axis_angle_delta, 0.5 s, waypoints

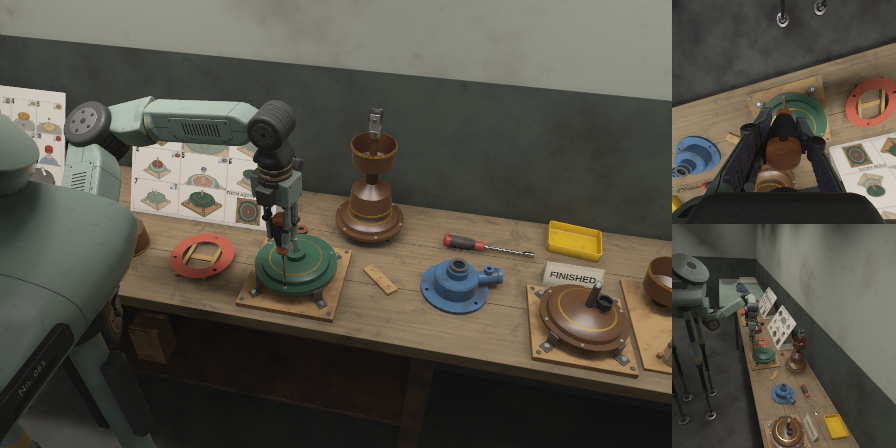R 528 -249 231, 0 0 -100, 26 96 0, 30. Base. Camera -224 -529 934, 74 16 -65, 22 -98 1

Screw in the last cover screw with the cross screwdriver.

position: 0.0 -0.2 0.0; rotation: 0.00 0.00 1.00 64.5; gripper: 2.1
base: 0.0 0.0 0.0
